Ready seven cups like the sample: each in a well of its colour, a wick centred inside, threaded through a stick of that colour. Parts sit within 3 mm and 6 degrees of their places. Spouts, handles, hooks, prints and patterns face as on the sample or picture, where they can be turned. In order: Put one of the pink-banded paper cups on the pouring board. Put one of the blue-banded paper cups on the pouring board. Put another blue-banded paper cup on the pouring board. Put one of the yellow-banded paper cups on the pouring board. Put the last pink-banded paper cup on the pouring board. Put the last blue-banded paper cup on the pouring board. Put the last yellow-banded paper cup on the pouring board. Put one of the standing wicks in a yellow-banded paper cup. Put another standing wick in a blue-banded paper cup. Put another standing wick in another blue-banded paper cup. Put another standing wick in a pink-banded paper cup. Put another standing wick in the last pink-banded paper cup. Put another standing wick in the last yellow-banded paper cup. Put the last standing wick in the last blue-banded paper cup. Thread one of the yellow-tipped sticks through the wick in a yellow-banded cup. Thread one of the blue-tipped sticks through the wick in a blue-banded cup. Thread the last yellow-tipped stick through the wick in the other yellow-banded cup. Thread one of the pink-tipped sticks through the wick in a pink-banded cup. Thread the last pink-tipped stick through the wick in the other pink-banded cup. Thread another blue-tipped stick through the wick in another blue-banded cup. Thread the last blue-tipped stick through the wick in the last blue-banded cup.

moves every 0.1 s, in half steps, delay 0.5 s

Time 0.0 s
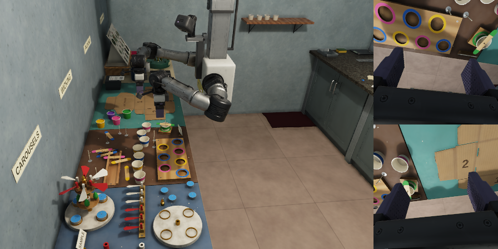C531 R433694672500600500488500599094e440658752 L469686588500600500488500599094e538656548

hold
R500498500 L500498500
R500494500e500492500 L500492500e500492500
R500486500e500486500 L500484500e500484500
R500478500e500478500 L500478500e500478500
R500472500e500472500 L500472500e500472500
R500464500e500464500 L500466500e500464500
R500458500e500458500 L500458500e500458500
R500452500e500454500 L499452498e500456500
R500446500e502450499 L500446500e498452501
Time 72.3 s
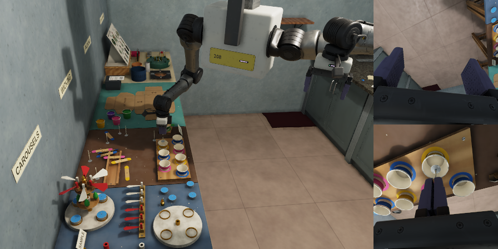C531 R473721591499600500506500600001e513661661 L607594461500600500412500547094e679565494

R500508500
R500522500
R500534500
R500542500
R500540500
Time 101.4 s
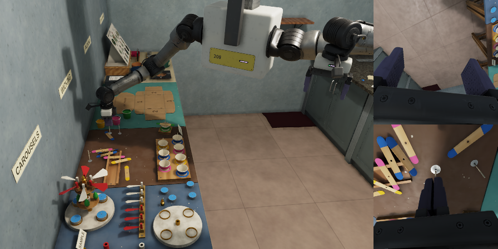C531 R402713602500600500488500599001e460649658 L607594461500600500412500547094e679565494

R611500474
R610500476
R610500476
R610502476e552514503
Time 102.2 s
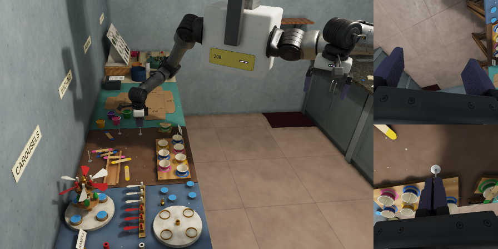C531 R448711593500600500488500599001e483655666 L607594461500600500412500547094e679565494

R607508475
R604522478
R592536481
R561546489
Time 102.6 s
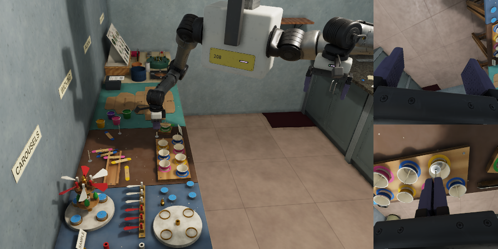C531 R471711588500600500488500599001e495658666 L607594461500600500412500547094e679565494

R525542494
R504526499
R500510500
hold
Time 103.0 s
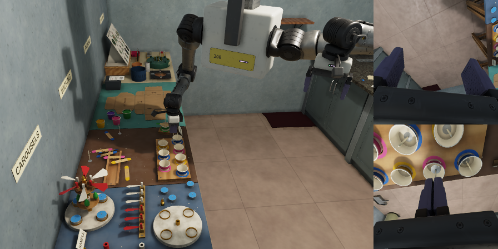C531 R492715583500600500488500599001e509661663 L607594461500600500412500547094e679565494

hold
hold
R498500500
R498500500
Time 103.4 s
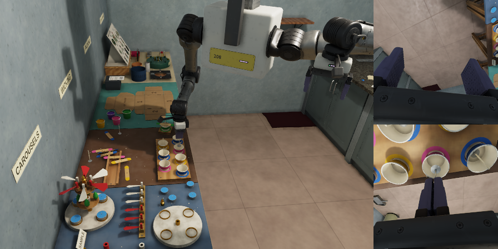C531 R496721582500600500488500599001e511661661 L607594461500600500412500547094e679565494

R496500501
hold
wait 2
R502514500e493502498
R502530500
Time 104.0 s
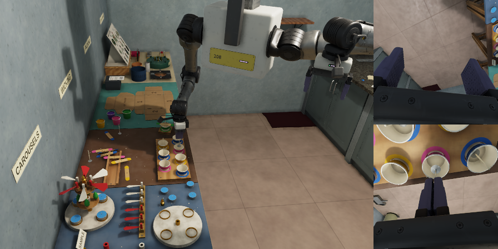C531 R495721582500600500488500599001e511661661 L607594461500600500412500547094e679565494

R500540500
R500542498
R500534498
R500522500500500500518
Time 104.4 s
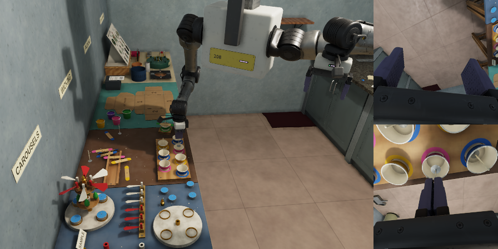C531 R495722582500600500488500599001e511662661 L607594461500600500412500547094e679565494

R500510502
hold
R500500500
hold
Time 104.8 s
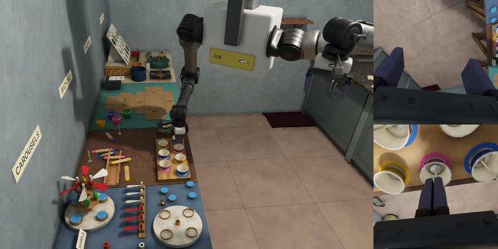C531 R495730582500600500488500599001e510663660 L607594461500600500412500547094e679565494

hold
hold
hold
hold
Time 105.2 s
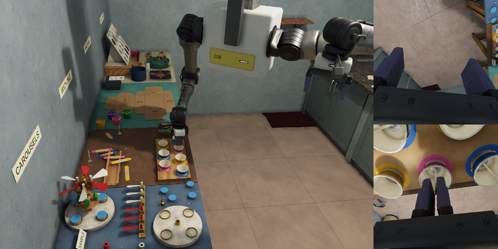C531 R495731582500600500488500599017e510663659 L607594461500600500412500547094e679565494

hold
R502500500
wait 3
R500482500
R495462503
R467456517
R434464533
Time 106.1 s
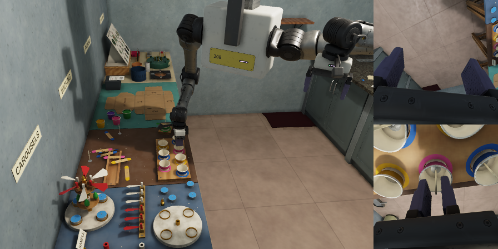C531 R495731582500600500488500599019e511663659 L607594461500600500412500547094e679565494

R410476545e441472538
R406488551e435468537
R404496551
R403500549
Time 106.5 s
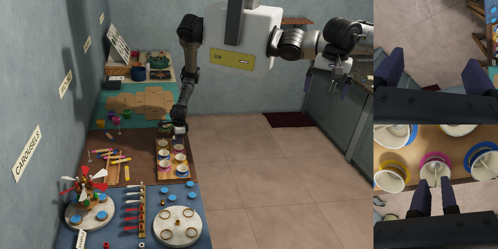C531 R493725583500600500488500599019e509661662 L607594461500600500412500547094e679565494

R403500549
R404500551
R404500551
R404500551
